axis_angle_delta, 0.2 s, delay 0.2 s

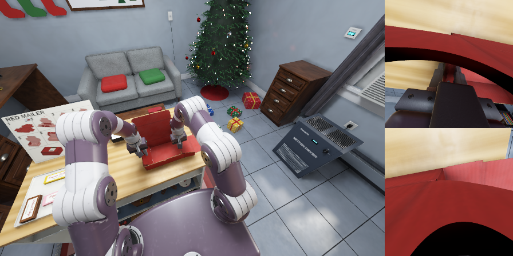R 483 -115 811, 1 1 -100, 2 -100 -1, 6. L 470 113 867, 1 -1 -100, 1 -100 1, 29. Base. Head -21 49. Camera 10 -27 1546, 61 -23 -76, -36 -93 0

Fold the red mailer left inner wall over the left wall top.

right position: 0.0 -0.1 0.5; rotation: -0.23 0.86 0.45 0.8; gripper: 0.0
left position: 0.4 -0.5 -0.3; rotation: 0.93 0.16 -0.32 0.9; gripper: 3.3
